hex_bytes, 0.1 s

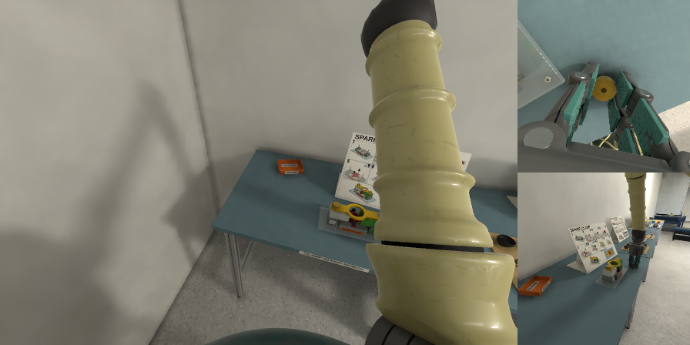R 501 673 386, 0 100 0, 43 0 -90, 24. Base. Camera 697, 0 63 78, 100 0 0

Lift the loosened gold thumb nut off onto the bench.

7FF7FE816800800800D2E800800800
